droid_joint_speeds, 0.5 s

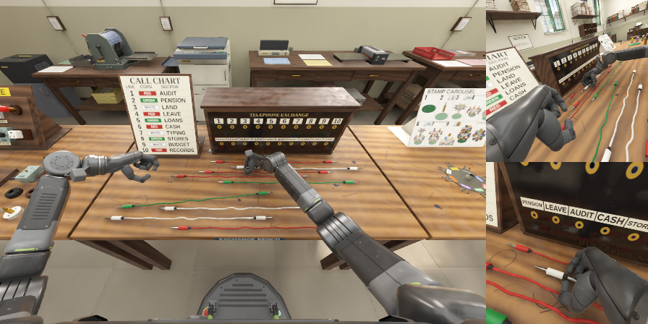R joints 40 9 -39 66 33 -47 40, 608 -9 -3, 1 51 -86, 100 -2 0, 7, tips 18 31 106, 18 62 107, 6 43 74, -10 40 66, -21 39 60. L joints 14 47 7 94 98 -76 -30, 447 322 153, 1 -52 -85, -77 54 -34, 7, tips 18 -31 106, 18 -62 108, 6 -44 74, -10 -40 66, -21 -39 60. Torso joints 320. Base. Head 0 46. Camera 83 2 611, 68 0 -73, 0 -100 0

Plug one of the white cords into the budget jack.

[0.00, 0.00, 0.00, 0.00, 0.00, 0.00, 0.00, 1.00, 0.001, 0.010, 0.000, 0.000, -0.011, 0.001, 0.000, 0.000, 0.000, 0.000, 0.000, 0.000, 0.000, 0.000, 0.000, 0.00, 0.00, 0.00, 0.00, 0.00, 0.00, 0.00, 0.93, 0.000, 0.000, 0.000, 0.000, 0.000, 0.000, 0.000, 0.000, 0.000, 0.000, 0.000, 0.000, 0.000, 0.000, 0.000, 0.000, 0.000, 0.000, 0.000, 0.00, 0.00]
